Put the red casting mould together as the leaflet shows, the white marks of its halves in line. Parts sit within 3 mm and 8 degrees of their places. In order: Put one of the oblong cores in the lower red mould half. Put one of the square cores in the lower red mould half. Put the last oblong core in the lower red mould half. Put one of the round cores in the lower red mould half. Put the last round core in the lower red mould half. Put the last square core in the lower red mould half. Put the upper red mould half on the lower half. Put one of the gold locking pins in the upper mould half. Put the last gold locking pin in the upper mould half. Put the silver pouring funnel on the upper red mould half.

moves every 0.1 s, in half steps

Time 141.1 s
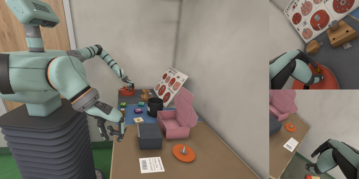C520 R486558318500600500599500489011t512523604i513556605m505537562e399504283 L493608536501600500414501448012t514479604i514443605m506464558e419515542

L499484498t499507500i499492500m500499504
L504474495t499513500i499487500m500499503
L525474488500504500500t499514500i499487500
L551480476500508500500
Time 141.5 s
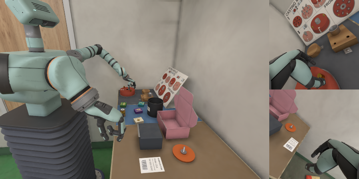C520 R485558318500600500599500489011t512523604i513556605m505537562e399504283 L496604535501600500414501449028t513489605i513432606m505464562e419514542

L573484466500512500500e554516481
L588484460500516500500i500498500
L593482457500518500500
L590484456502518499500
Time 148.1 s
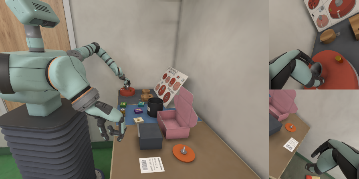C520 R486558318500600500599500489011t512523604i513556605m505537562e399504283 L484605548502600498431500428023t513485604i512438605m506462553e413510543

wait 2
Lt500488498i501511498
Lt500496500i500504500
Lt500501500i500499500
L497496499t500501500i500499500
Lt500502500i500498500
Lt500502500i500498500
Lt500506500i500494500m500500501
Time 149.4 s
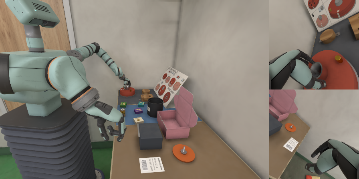C520 R486558318500600500599500489011t512523604i513556605m505537562e399504283 L484606548502600498431500428033t512493604i512429605m506464559e413510543

hold
Lm500500503
hold
hold
L497486499t501505500i500494500
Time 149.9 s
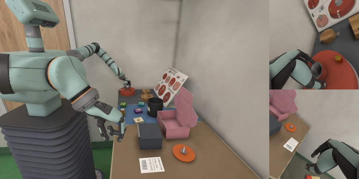C520 R486558318500600500599500489011t512523604i513556605m505537562e399504283 L484605548502600498431500428034t512493604i513429605m506464562e413510543

L496472498t501509500i500490500
L489458493
L478448489503500501500
L470436483t500502500
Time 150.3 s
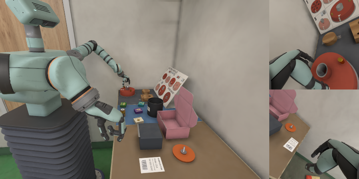C520 R486558318500600500599500489011t512523604i513556605m505537562e399504283 L481596547502600499430501428047t513502604i513420605m506464562e408506543

L466428480501500502500
L466428480501500502500
L469436481501500502500e447480496
L475448484501500502500
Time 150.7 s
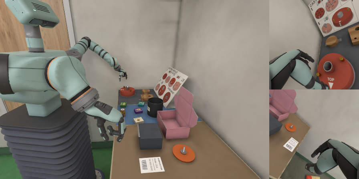C520 R485558318500600500599500489011t512523604i513556605m505537562e399504283 L474581542501600500430501428048t513502605i513419605m506464562e396499542

L480458488501500502500
L484468493
L490480494
L495488496
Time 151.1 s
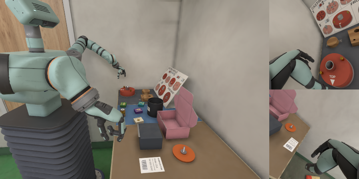C520 R486558318500600500599500489011t512523604i513556605m505537562e399504283 L471576541501600501430501428048t513502605i513419605m506464562e391497541

L497494499
hold
hold
hold
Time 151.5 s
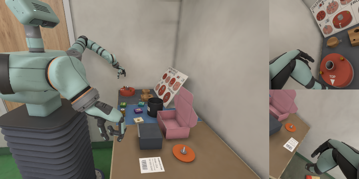C520 R486558318500600500599500489011t512523604i513556605m505537562e399504283 L471576541500600500430501428048t513502605i513419605m506464562e390497541

hold
hold
hold
hold
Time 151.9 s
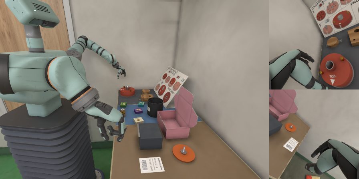C520 R486558318500600500599500489011t512523604i513556605m505537562e399504283 L471576541500600501430501428048t513502605i513419605m506464562e390497541

done
